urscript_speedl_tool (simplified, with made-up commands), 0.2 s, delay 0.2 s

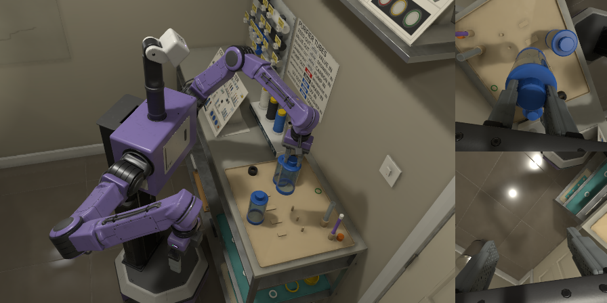R -52 966 540, 0 100 0, 40 0 92, 94. L 313 1014 958, 0 100 0, -93 0 37, 37. Base. Camera 1366, 5 72 70, 100 -7 0

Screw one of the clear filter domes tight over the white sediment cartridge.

right: speedl(in_tool([0.000, 0.000, 0.000, 0.00, 0.00, 0.00]), a=5)
right: rq_move(0)
left: speedl(in_tool([-0.217, -0.040, -0.014, 0.00, 0.01, -0.49]), a=5)
left: rq_move(255)
set_base([0.000, 0.000, 0.00])
